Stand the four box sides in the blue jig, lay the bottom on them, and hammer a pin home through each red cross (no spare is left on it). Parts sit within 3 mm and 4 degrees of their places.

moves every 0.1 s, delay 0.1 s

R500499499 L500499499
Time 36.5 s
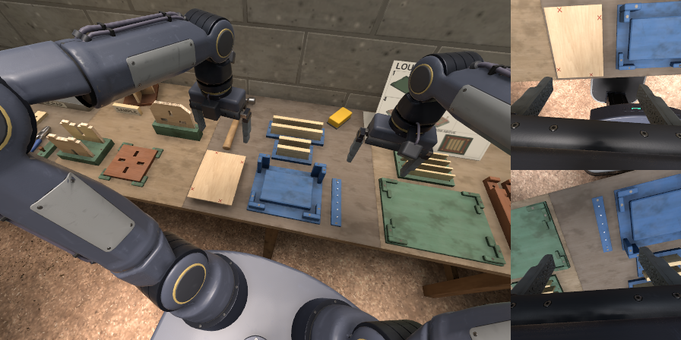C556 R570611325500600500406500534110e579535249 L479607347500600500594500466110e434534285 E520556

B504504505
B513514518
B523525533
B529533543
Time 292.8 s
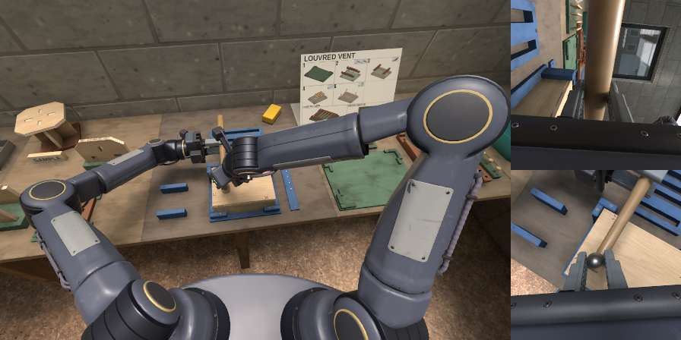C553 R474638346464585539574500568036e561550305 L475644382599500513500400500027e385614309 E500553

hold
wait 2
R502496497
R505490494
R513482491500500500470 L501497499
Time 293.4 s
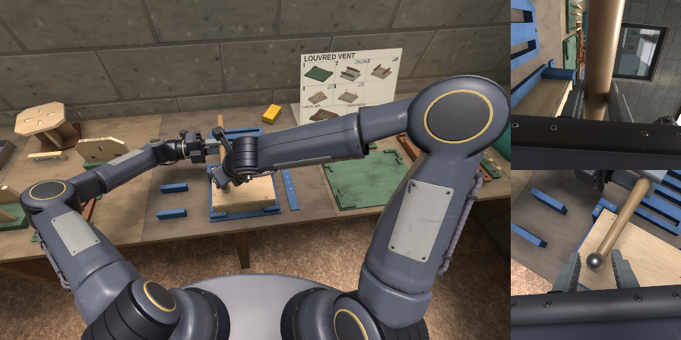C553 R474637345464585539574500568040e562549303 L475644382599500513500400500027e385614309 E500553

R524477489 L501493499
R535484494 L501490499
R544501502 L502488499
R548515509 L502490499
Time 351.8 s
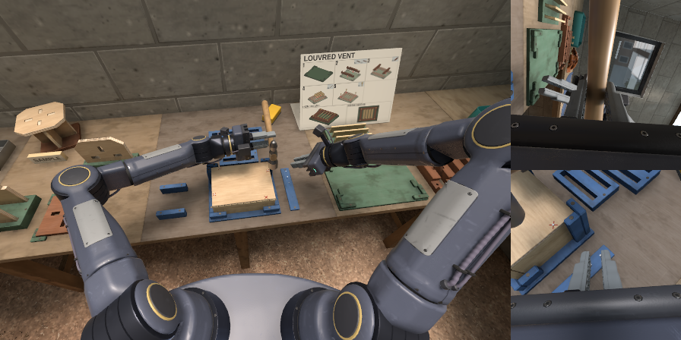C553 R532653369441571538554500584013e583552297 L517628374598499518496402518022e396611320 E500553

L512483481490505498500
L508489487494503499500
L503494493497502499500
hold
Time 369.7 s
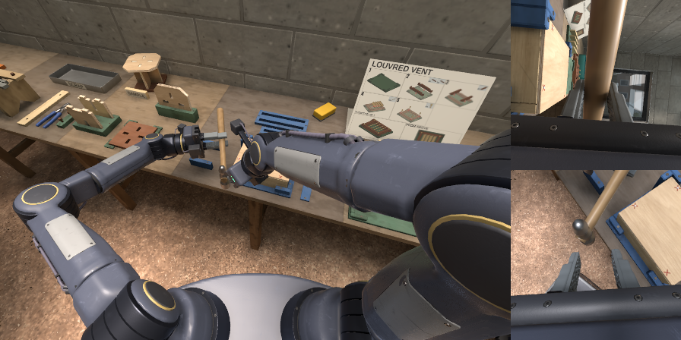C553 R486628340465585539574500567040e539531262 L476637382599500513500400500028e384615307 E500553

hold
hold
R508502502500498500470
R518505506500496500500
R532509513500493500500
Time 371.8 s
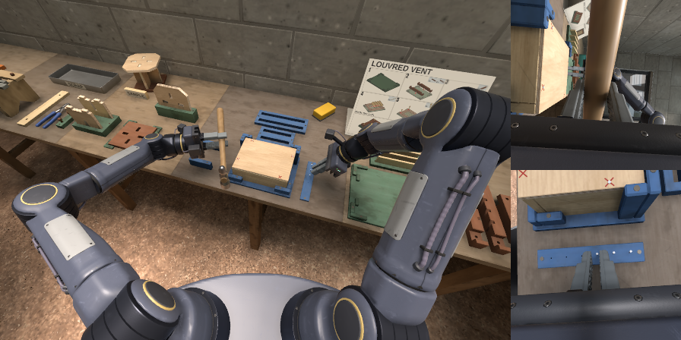C553 R551667369449585515530501595009e574558309 L476637382599500514500400500028e383614307 E500553

hold
hold
hold
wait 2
R499499499
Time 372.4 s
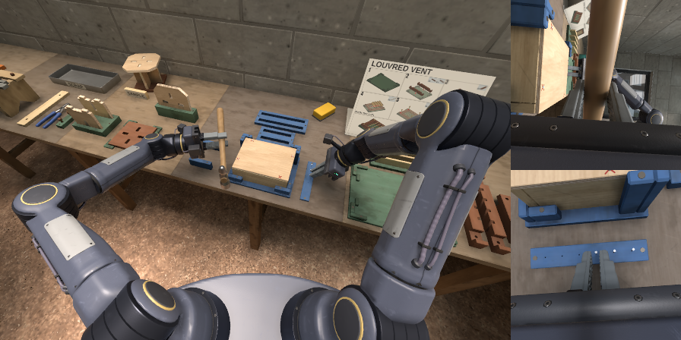C553 R551669369449585516530500595009e575558309 L476637382599500514500400500028e383614307 E500553

hold
hold
hold
R500504500
R500509500501501499500
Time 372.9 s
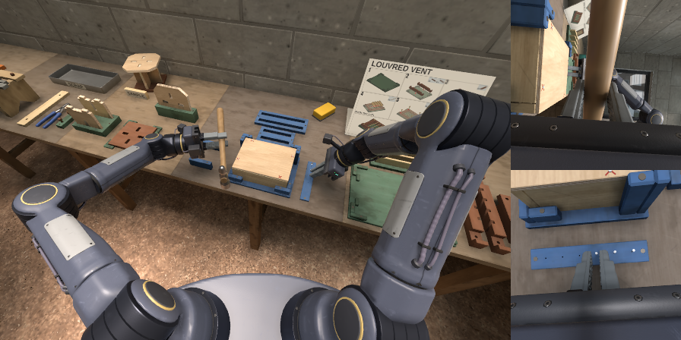C553 R551669369449585516530500595009e574559310 L476637382599500514500400500028e383614307 E500553

R500510500
R500506499
R500503499
hold
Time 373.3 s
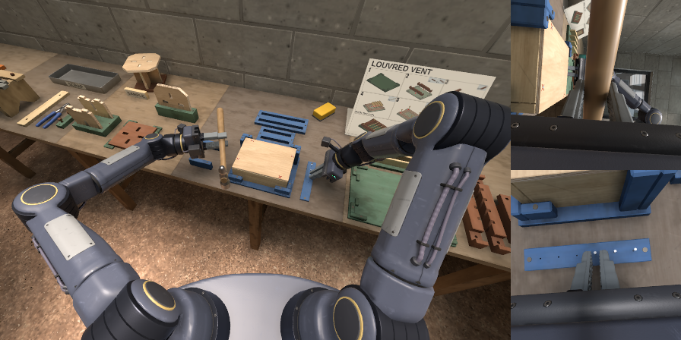C553 R551672369450585517531499595009e575560311 L476637382599500514500400500028e383614307 E500553

hold
R501499499500500500497
hold
hold
R500499499
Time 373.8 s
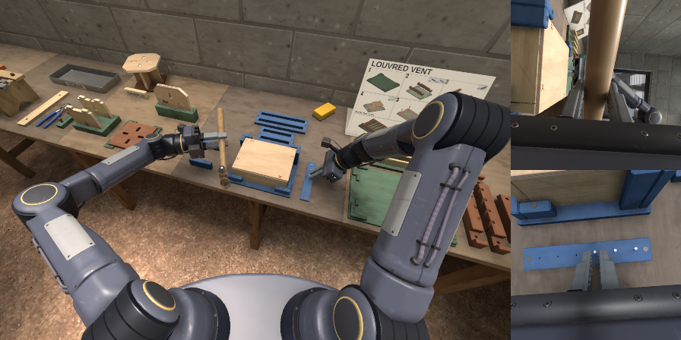C553 R551672369450585517531500595003e575560311 L476637382599500514500400500028e383614307 E500553

R500499499500500500497
hold
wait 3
R500499499500500500507
hold
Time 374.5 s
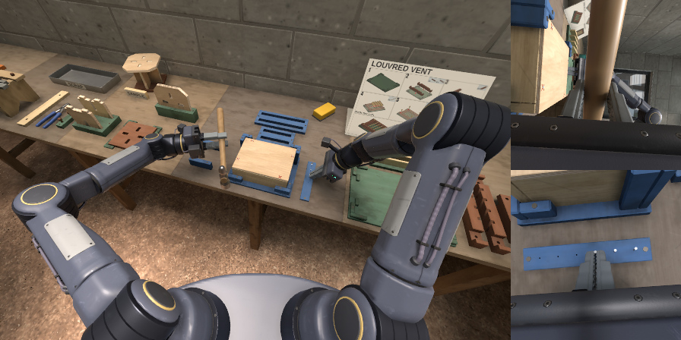C553 R551672369450585516531500595002e575560311 L476637382599500514500400500028e383614307 E500553

hold
hold
hold
R500494499 L506497494498497500500
R500488499 L512496489498494500500
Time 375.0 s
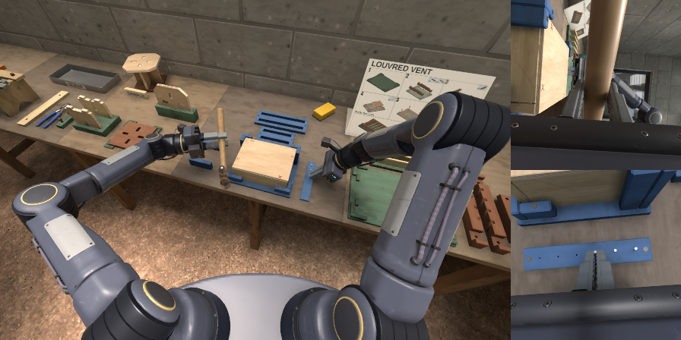C553 R551672369450585516531500595002e575560311 L476637381599500515500400500028e383614306 E500553

R500481499 L522494481498490499500
R500475499 L530493475497486499500
R500463499 L536491470497484499500
R497453497 L538491467497483499500
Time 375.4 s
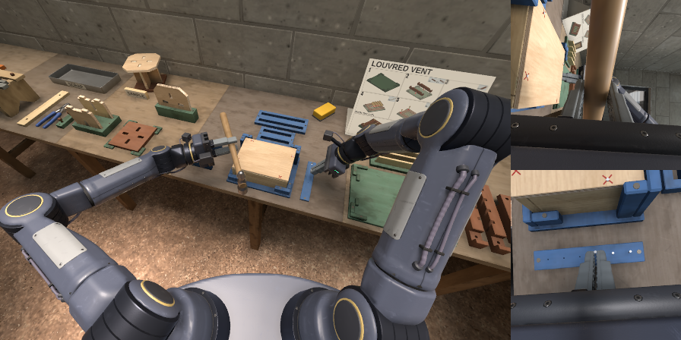C553 R550661369450585517531500595002e573554305 L488634373594500534499400502028e377618299 E500553

R484459492 L537492467497483499500
R468472487 L535493468497484499500
R457485483 L532499471497486498500
R452494480 L526507476498488498500
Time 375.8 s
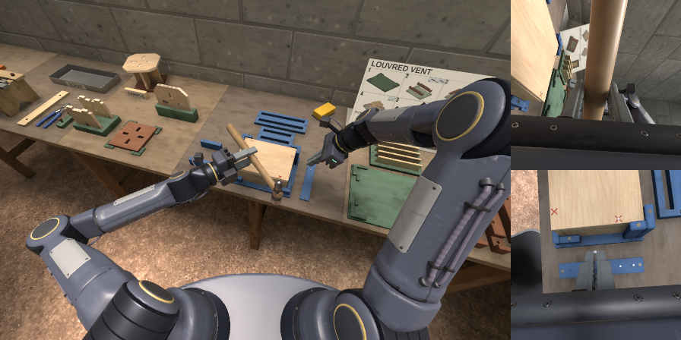C553 R539648365450585517531500595002e568545297 L502633360583501556498400503028e382644298 E500553

R452499480 L516513485498493499500
R457502481500499501500 L506514493498498499500
R471507487 L501509498
R485511493 L500503499
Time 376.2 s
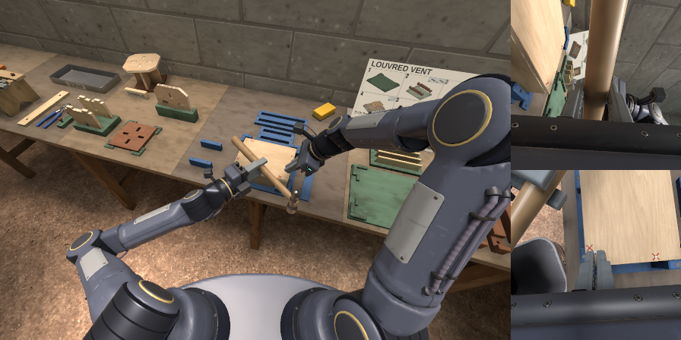C553 R522649358450585516530500595002e563543295 L507638357579501561498400504028e389657296 E500553

R496508498
hold
L500498499499500498500
hold
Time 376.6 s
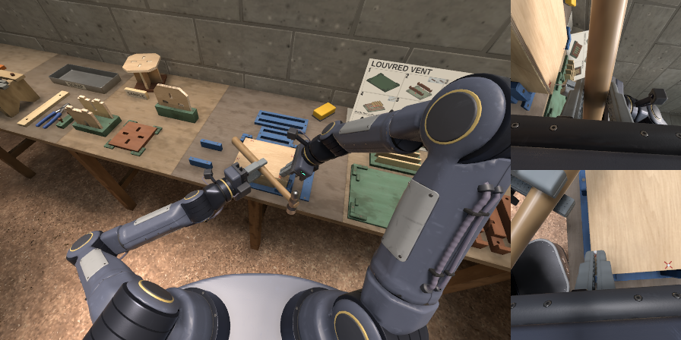C553 R521652358449585516530500595002e562544296 L506638356579501561498400504028e389658296 E500553

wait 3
L500499499
L499499499
hold
L500499499
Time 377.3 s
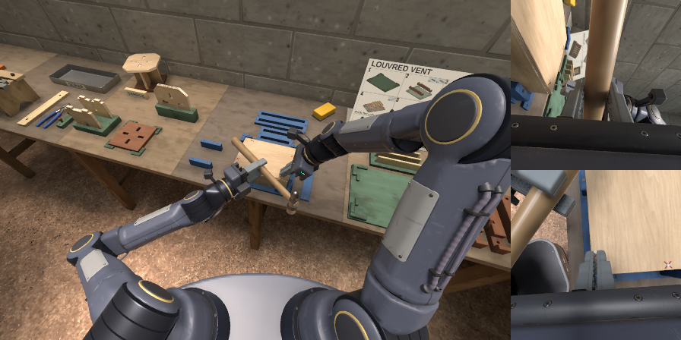C553 R521651358449585516530500595002e562544296 L506638357579500561497400504028e389658295 E500553

hold
hold
R500501498501500502500
R501503498502501504500
R501504499502501505500
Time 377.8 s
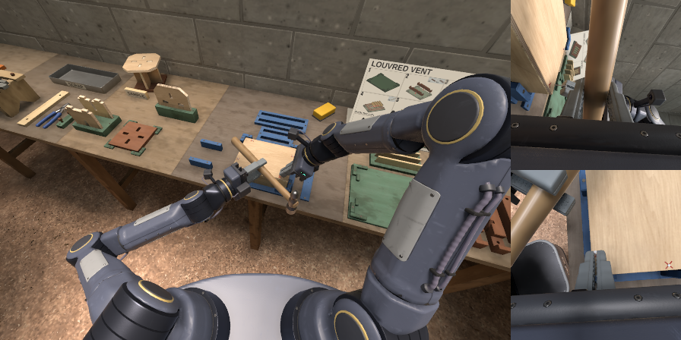C553 R521652357447583517531500595002e564544297 L506638357579500561497400504028e389658295 E500553

R501504499502500504500
R500503499
R500502499500500501500
R500502499500500502500
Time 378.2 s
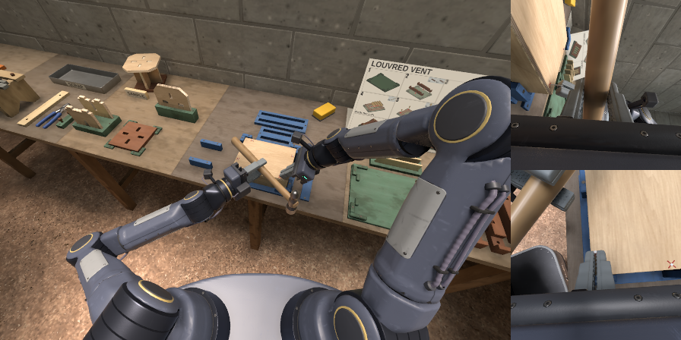C553 R521654357444581519531499595002e567546298 L506638357579500561497400504028e389658295 E500553

R500503499501500502500
R501504498501500502500
R500504498
R501505498500500501500
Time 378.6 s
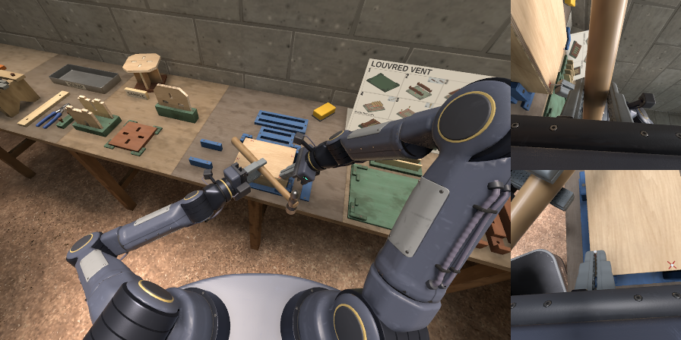C553 R521654358441578520531499595003e569547299 L506638357579500561497400504028e389658295 E500553

R500505498500500502500
R500505498500500502507
R500504498500500501507
hold
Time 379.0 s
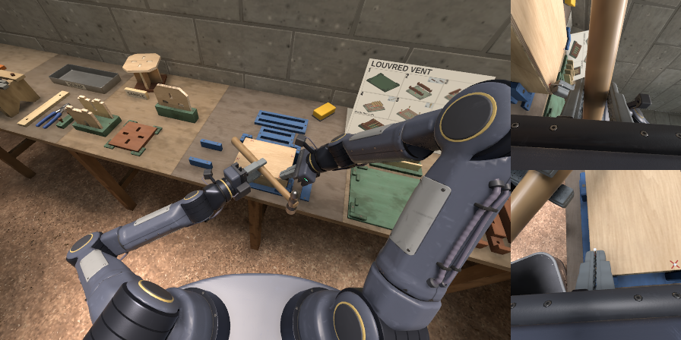C553 R521655357439577520531499595002e571548300 L506638357579500561497400504028e389658295 E500553

R500501499500500500500
R500499499
R500497499
R500496499500500500490
hold
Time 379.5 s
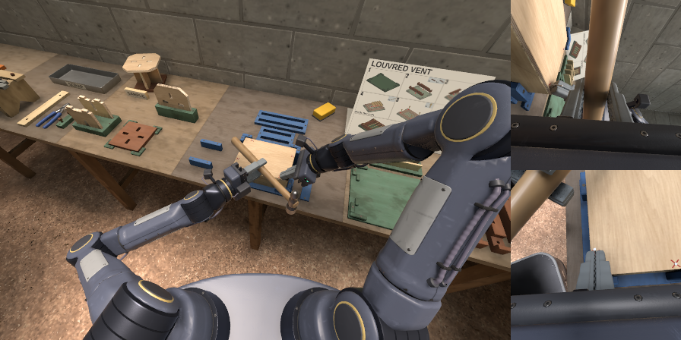C553 R521655357439577520531499595000e571548299 L506638357579500561497400504028e389658295 E500553

hold
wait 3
R500500499501500501500
R500501499501500502500
R500502499501500503500
